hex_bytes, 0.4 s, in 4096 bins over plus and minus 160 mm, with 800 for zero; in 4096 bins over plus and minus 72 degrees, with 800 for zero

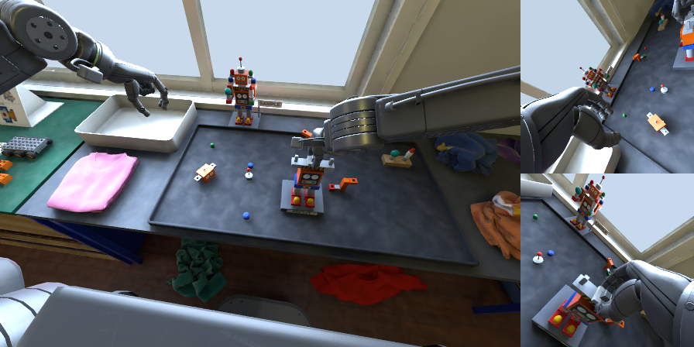R 133 359 323, -2 100 -1, 10 1 99, 23, tips 12 22 104, 20 57 105, 5 57 105, -9 35 47, -18 35 43. L -254 272 411, 0 100 0, -62 0 -79, 30, tips 13 -18 104, 20 -60 105, 5 -61 105, -9 -34 55, -18 -33 49. Base. Camera 553, 0 79 61, 100 0 0

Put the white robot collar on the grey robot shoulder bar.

800800800800800800A397EC70783C80F89281A7FD88381C8027F3803800800800800800800800800800A00800800800800800800800800800800800800800800800800800800
